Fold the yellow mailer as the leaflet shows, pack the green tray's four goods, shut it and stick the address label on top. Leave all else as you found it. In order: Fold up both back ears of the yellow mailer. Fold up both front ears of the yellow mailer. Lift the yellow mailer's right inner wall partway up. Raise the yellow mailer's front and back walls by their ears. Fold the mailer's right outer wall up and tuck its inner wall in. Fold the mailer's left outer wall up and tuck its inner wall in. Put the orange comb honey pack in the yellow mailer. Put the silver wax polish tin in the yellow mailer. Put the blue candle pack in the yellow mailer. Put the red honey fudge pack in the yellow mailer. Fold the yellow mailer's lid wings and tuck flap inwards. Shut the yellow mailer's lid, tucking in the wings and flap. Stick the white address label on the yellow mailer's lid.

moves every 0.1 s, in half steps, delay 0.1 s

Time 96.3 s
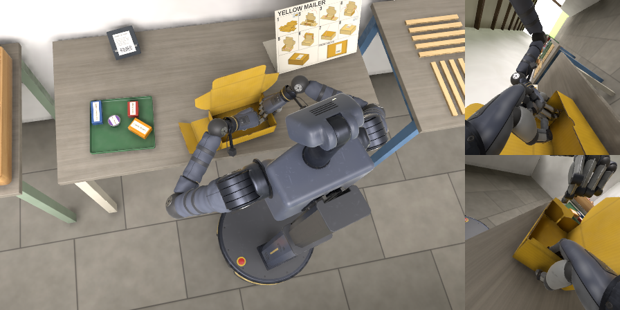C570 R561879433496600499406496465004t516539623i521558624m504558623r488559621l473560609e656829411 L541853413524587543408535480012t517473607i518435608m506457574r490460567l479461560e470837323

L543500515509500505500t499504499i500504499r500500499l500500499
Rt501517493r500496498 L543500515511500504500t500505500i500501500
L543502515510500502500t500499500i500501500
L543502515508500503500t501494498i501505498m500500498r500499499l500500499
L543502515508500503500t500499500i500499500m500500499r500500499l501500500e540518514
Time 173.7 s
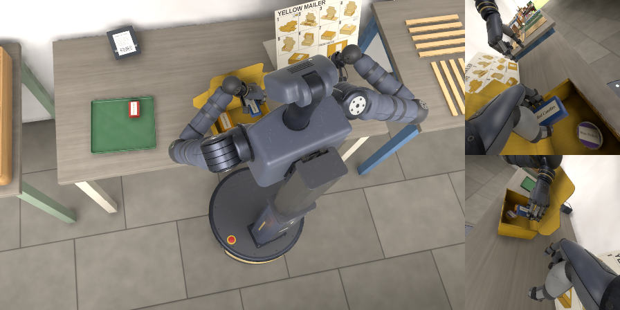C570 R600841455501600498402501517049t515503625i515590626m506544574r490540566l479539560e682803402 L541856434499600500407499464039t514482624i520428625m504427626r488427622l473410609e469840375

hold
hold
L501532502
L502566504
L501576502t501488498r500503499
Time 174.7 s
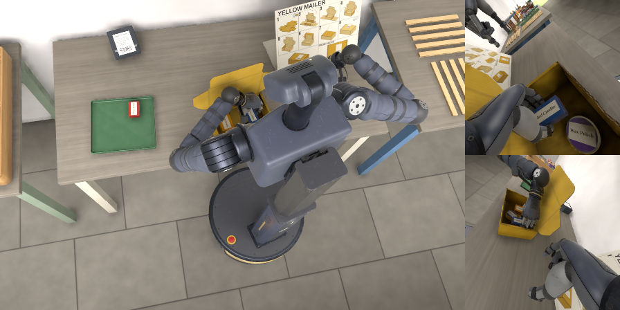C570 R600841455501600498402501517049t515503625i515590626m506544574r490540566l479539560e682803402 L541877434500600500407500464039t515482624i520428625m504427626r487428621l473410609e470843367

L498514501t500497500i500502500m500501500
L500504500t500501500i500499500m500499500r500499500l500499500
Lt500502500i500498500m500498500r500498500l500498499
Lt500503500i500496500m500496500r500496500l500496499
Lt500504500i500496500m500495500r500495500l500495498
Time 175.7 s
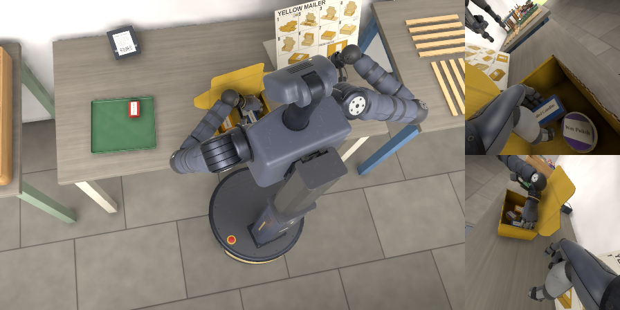C570 R600841455501600498402501517049t515503625i515590626m506544574r490540566l479539560e682803402 L541880434500600500407500464057t515489624i521418625m504417625r487417622l472404607e471843366

Ll500505502
hold
Ll500504500
Lm501500500
hold
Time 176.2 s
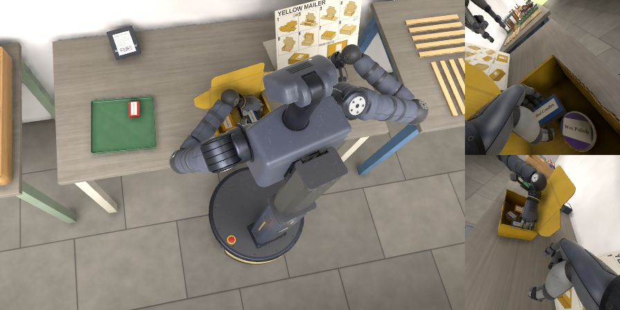C570 R600841455501600498402501517049t515503625i515590626m506544574r490540566l479539560e682803402 L541880434500600500407500464058t515489624i521418625m504415625r487417622l473414610e471843366

hold
L497490499
L497480499
L497478499m499501500
L496472497
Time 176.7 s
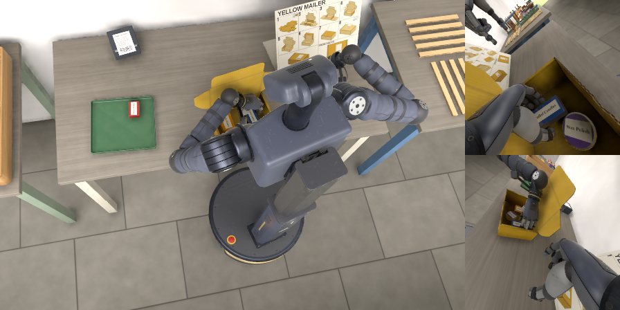C570 R600841455501600498402501517049t515503625i515590626m506544574r490540566l479539560e682803402 L541877434500600500407500464057t515489624i521418625m505416625r487417622l473415609e470843366

L497440499
L496408500t500504500i500495500m500496500r500495500l500495500e497488530
L486398493t500505500l500496500
L470406483
L444434469l500499500
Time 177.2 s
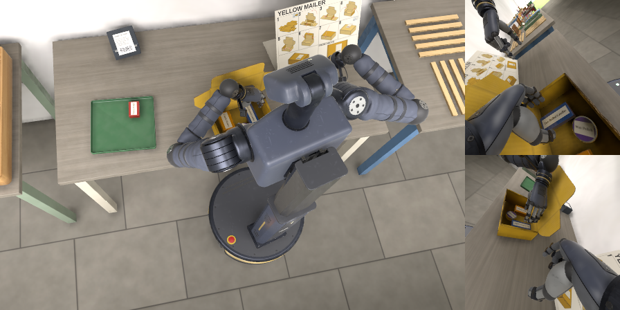C570 R600841455501600498402501517049t515503625i515590626m506544574r490540566l479539560e682803402 L539857433500600501407500464065t515493624i521413625m504413625r487413622l472410609e468840371

L420464456
L406488449l500499500
L403498448e435470413
L405502447
L406502449
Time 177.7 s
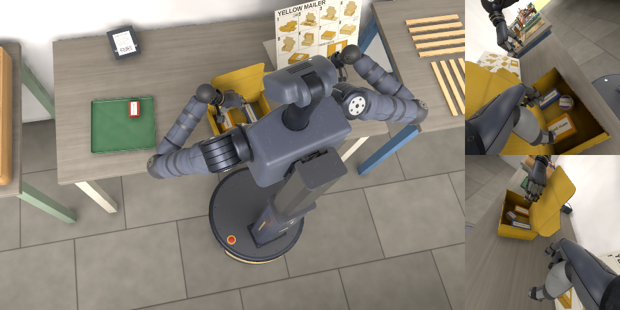C570 R600841454501600498402501517049t515503625i515590626m506544574r490540566l479539560e682803402 L516850420500600501407500464066t515494624i521413625m504412625r487412622l473410609e452833357

L406500449
L404500450
L404502450
L403502453e467416416
L399502468
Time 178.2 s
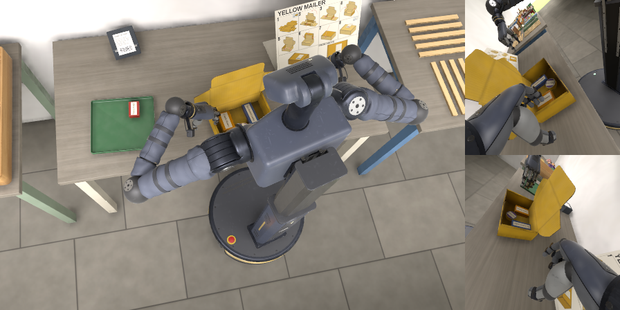C570 R600841455501600498402501517049t515503625i515590626m506544574r490540566l479539560e682803402 L489850407500600501407500464066t515494624i521413625m504412625r487412622l473411609e437814331

L395504487
L395506512
L397508530
L400508540
L400510542
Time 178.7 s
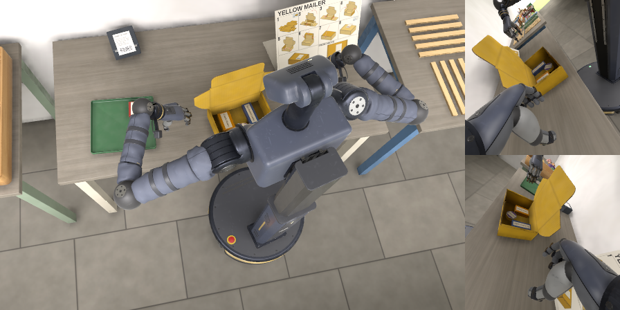C570 R600841455501600498402501517049t515503625i515590626m506544574r490540566l479539560e682803402 L461851408500600500407501464066t515494624i521413625m504412625r487412622l473411609e433802323

L406510544
L415510544499496503500
L442508532499484503500
L472504515500470500500
L488502508501462502500
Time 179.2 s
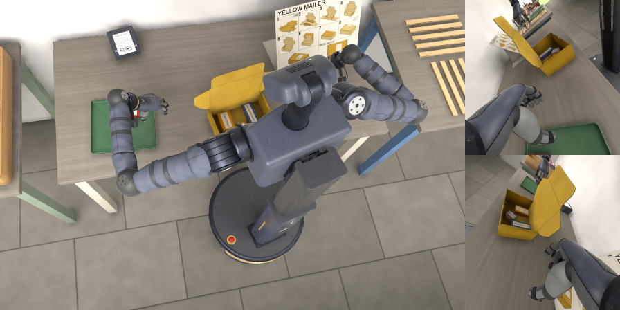C570 R600841455501600498402501517049t515503625i515590626m506544574r490540566l479539560e682803402 L440854418501600500410500456066t515494624i521413625m504412625r487412622l473411609e432808335

L490502507501462502500
L488502508500462500500
L487502510500462500500
L487504510500462500500
L489502510500462500500
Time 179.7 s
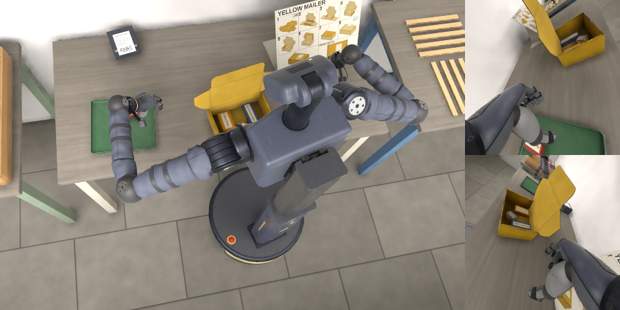C570 R600841455501600498402501517049t515503625i515590626m506544574r490540566l479539560e682803402 L437854421500600500432500427066t515494624i521413625m504412625r487412622l473411609e433806329

L489502510500464500500
L487504510501464502500
L487504510501462502500
L489504510500462500500
L489502510500464500500
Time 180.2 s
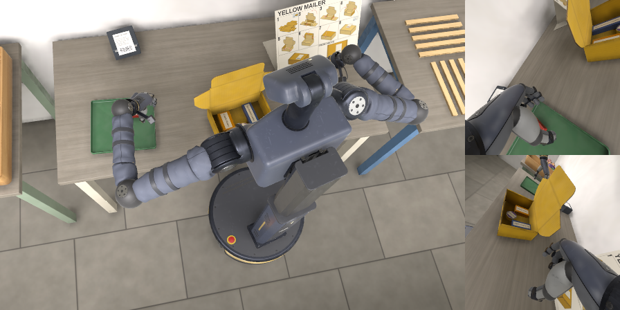C570 R600841455501600498402501517049t515503625i515590626m506544574r490540566l479539560e682803403 L433855423500600500462500408066t515494624i521413625m504412625r487412622l473411609e433804325

L487502510500464500500
L488502512500462500500
L488504512500462500500
L487504510500462500500
L487504510500462500500
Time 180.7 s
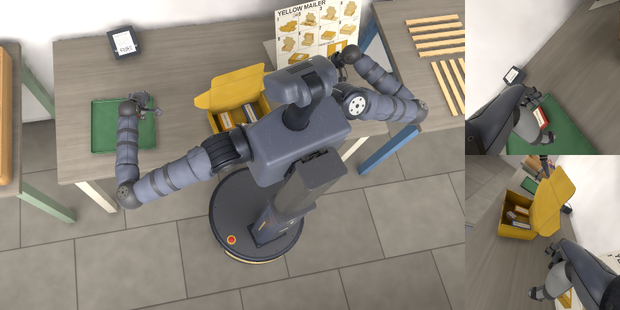C570 R600841455501600498402501517049t515503625i515590626m506544574r490540566l479539560e682803403 L430856426500600500496500400066t515494624i521413625m504412625r487412622l473411609e434805323

L489504510500462500500
L488504512500464500500
L488504512500464500500
L487504510500462500500
L487502510500462500500
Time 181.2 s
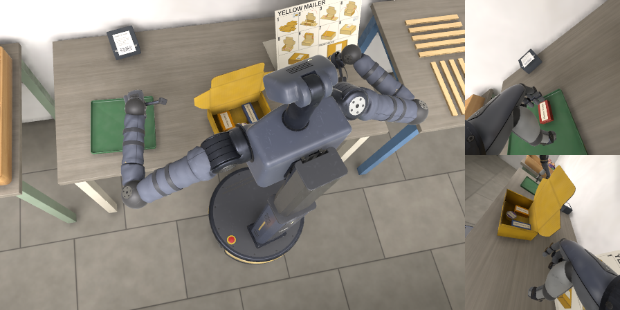C570 R600841455501600498402501517049t515503625i515590626m506544574r490540566l479539560e682803402 L426857429501600500531499405066t515494624i521413625m504412625r487412622l473411609e436811326

L488502512500462500500
L488504512500462500500
L487504510501464502500
L487504510501464502500
L487504510498462501500
